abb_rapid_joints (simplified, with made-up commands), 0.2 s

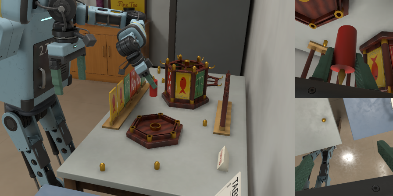R joints -18 128 27 105 121 -77 29, 412 -381 371, 0 0 -100, 0 -100 0, 110. L joints 91 28 -96 109 47 -91 -75, 496 132 184, 51 21 -83, -38 93 0, 35. Torso joints 509. Base. Camera 873 -1068 690, -29 86 -42, 95 32 0
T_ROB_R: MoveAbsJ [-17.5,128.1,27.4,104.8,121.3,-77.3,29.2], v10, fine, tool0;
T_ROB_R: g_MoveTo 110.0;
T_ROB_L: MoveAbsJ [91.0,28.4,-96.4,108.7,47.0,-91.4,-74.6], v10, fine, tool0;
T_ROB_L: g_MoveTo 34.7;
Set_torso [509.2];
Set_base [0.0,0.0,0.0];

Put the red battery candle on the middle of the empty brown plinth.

T_ROB_R: MoveAbsJ [-17.5,128.0,27.4,104.8,121.3,-77.3,29.2], v10, fine, tool0;
T_ROB_L: MoveAbsJ [89.0,19.3,-96.8,98.3,45.5,-87.6,-77.7], v400, fine, tool0;
T_ROB_L: g_MoveTo 25.2;
